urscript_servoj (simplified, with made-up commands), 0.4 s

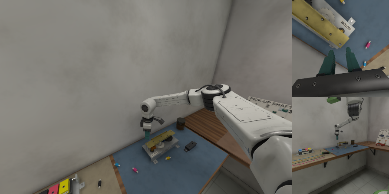R joints 76 93 -112 79 -82 69 155, 765 -317 1046, 1 0 -100, -45 89 0, 30. Torso joints 574. Base. Camera 493 117 1533, 51 -78 -37, -84 -55 0
servoj([1.3245, 1.6272, -1.9499, 1.3816, -1.4356, 1.2054, 2.6985])
rq_move(173)
set_torso([0.574])
set_base([0.000, 0.000, 0.0000])

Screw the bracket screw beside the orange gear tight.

servoj([1.3306, 1.6530, -1.9344, 1.3954, -1.4158, 1.2258, 2.6993])
set_base([0.000, 0.000, 0.0001])
